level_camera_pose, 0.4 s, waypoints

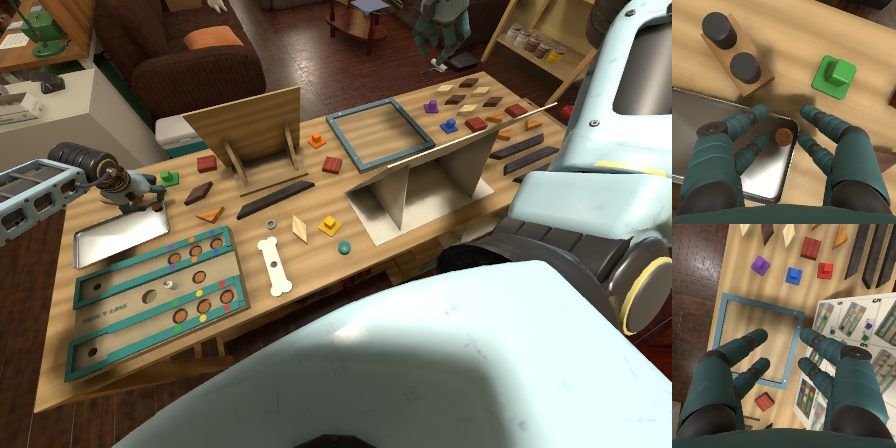R 240 266 615, 27 94 21, 61 0 -79, 32, tips 19 -24 131, 19 24 131, -19 24 131, -19 -24 131. L -528 512 364, -29 91 31, 73 0 69, 32, tips 19 24 131, 19 -24 131, -19 -24 131, -19 24 131. Base. Camera 557, 0 88 48, 100 0 0
R560566404527594521561500421032t500500500i500500500m500500500r500500500 L368628341471591531573500569032t500500500i500500500m500500500r500500500 B500500500

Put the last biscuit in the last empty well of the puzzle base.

R560566404527594521561500421033 L368630340471591531573500569032
